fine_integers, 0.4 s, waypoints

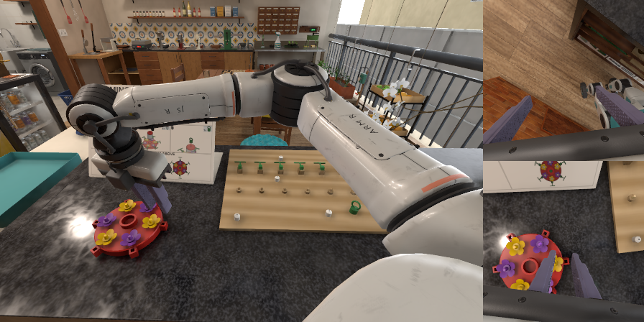R 531 -131 75, 13 -18 -97, -83 -55 -1, 32. L 353 409 278, 0 0 -100, 0 -100 0, 128. Base. Head -40 34. Camera 138 -57 438, 63 -53 -56, -65 -76 0
53061,-13102,7503,26695,-14392,3110,3160,35254,40851,27809,31392,23,15,12800,0,0,0,-7019,5985

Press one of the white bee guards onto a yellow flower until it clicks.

43399,-26386,7358,27066,-14817,1534,3160,35239,40833,27805,31414,24,20,12800,-4,1,0,-7004,5985
